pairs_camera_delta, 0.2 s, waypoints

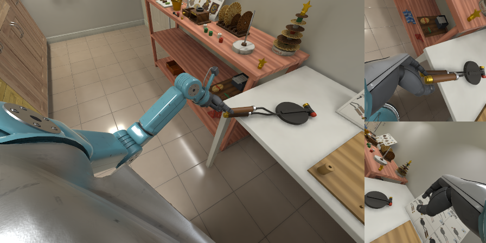R 524 -22 308, 21 17 96, 37 -93 8, 12, tips 15 28 124, 15 67 126, 6 44 74. L 182 -43 607, 86 49 15, 10 12 -99, 19, tips 15 -23 124, 15 -71 126, 6 -43 74. Base. Head 38 52. Camera 521, 0 -61 -79

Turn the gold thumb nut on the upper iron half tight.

R: position x=+0 y=+0 z=+0 grip=+1 thumb thumb_x=+0 thumb_y=+0 thumb_z=+1 index index_x=+1 index_y=+0 index_z=+0 middle middle_x=+0 middle_y=+0 middle_z=+0 | L: position x=-1 y=-2 z=+1 rotation rx=+0.0 ry=+0.3 rz=+0.4 grip=+1 thumb thumb_x=+0 thumb_y=+0 thumb_z=+0 index index_x=+0 index_y=+0 index_z=+0 middle middle_x=+0 middle_y=+0 middle_z=+0 | base forward=+0 left=+0 turn_left=+0.0 | head pan=+0.1 tilt=+0.0
